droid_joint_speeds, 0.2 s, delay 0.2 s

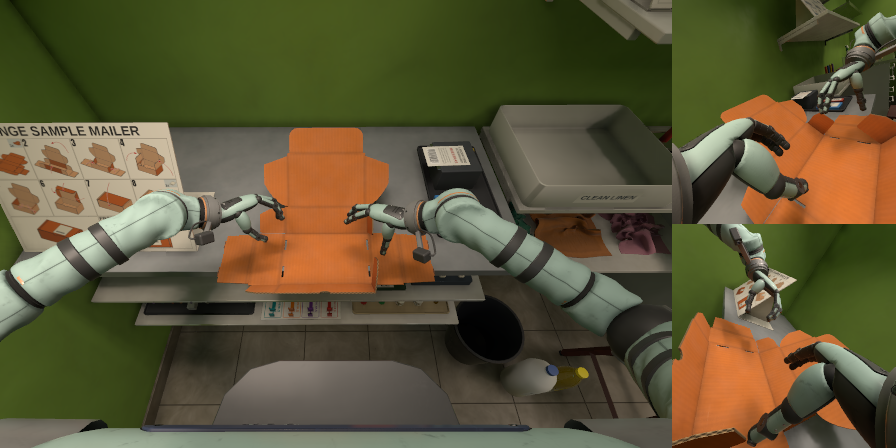R joints 27 41 -43 105 76 -49 10, 416 -64 987, -2 36 -93, 63 73 26, 81, tips 12 -11 103, 18 89 104, 3 90 106. L joints 25 54 -43 103 97 -37 8, 428 137 1003, -11 -55 -83, -83 51 -22, 43, tips 13 -12 105, 18 -67 105, 4 -68 105. Torso joints 405. Base. Head 0 54. Camera 70 0 1526, 57 0 -82, 0 -100 0

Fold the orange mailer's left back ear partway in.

[0.35, -0.38, -0.34, -0.30, -0.36, -0.51, 0.31, 0.00, 0.000, 0.000, 0.000, 0.000, 0.000, 0.000, 0.000, 0.000, 0.000, -0.30, -0.12, 0.30, -0.31, 0.66, 0.01, -0.31, 0.46, 0.000, 0.000, 0.000, 0.000, 0.000, 0.000, 0.000, 0.000, 0.000, 0.000, 0.000, 0.000, 0.00, 0.00, 0.00]
